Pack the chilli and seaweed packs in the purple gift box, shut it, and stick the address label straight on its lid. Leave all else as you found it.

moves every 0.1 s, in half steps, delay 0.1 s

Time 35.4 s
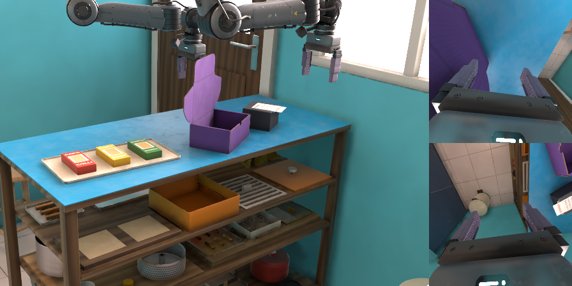C520 R579586640500600500434500575094e500540595 L479607698500600500434500575094e392547672

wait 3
Re499498508
hold
hold
R473506493500500500482e476508505 L487508479500516500482
R443514487e448518500 L474516454500536500500
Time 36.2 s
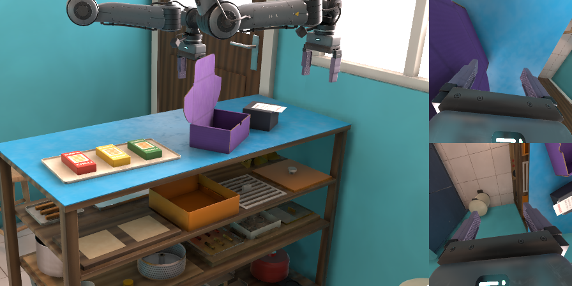C520 R578586640500600500434500575094e498540597 L479607698500600500435500576087e391547672

R407526478e420526488 L458526430500552500500
R390528473e399528477 L453530417500564500500
R380530471e389522464 L447534410500570500500
R380532471 L448534408500572500500
R380532471 L449532409500572500500
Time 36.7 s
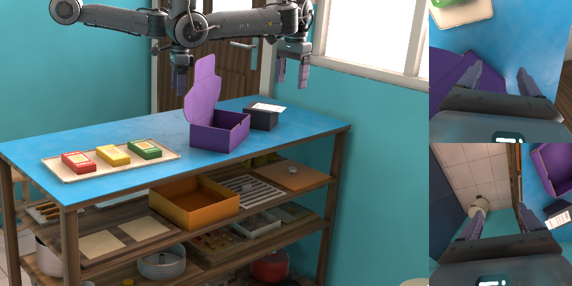C520 R550593633500600500434500575076e471546588 L466615677500600500487500599076e376546672

R380530471500496500500 L449532409498570499500
R377530472499486502500 L450534407498570499500
R380532471499476502500 L450534407499572502500
R382530472502468501500 L450532412499570502500
R382530472502462501500 L453530415498564499500
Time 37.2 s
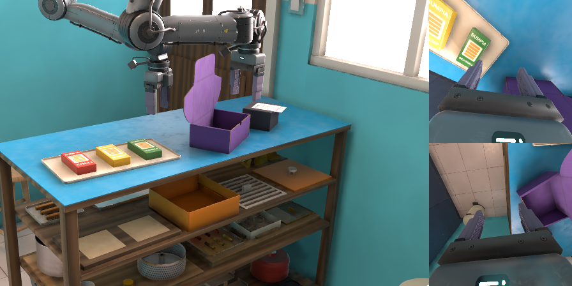C520 R516601625500600500425501566076e448543565 L452624651500600500554500584076e372544683

R382532472500458500500 L463524434498550499500
R384530473500456500500 L477516458500536500500
R387528474499458502500 L490508476500518500500
R392528478501462503500
R398528479502464501500
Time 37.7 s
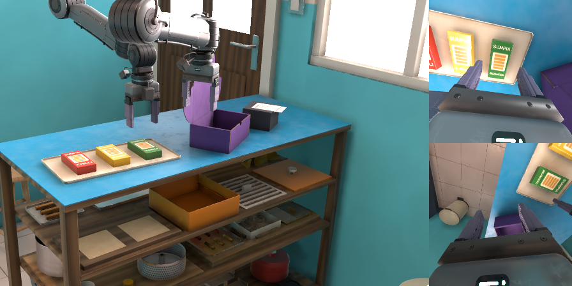C520 R483609617500600500405500532076e464533533 L444629637500600500580500560076e376544688

R406526476500466500500e634478472
R411526475500466500500e606486501
R407526478499466502500e584496522
R409526474500468500500e564506538
R404526475500466500500e544518551
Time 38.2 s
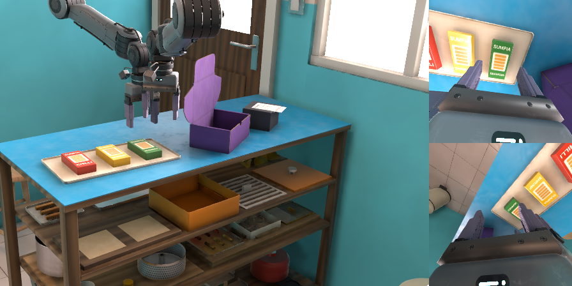C520 R459615612500600500400500503076e490530532 L444629638500600500580500560076e376544688

R395528471499462502500e524528562
R388528472500460500500e509534576
R382528470500458500500e490538585
R381528469500458500500e470538581
R382528470499458502500e451534570
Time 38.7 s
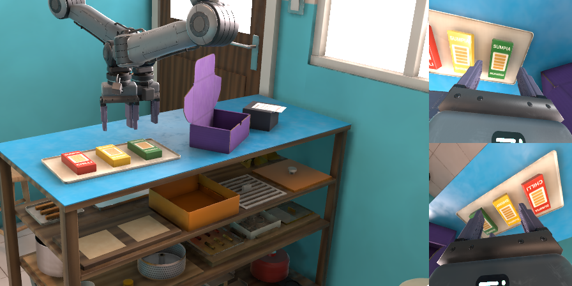C520 R426624604501600500407501463076e494541557 L444629638500600500580500560076e376544687

R392524472499462502500
R422518480499474502500
R451512488499484502500
R479504493500492500500
R494500498
